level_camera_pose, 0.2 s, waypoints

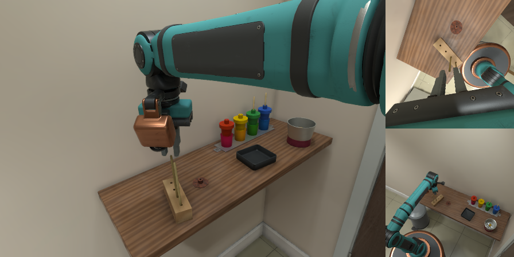R -70 277 476, 0 100 0, 99 0 -15, 19. Base. Camera 458, -2 42 91, 100 6 0
R483569369500600500599500485019 B500500500

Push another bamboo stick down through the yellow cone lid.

R483575369
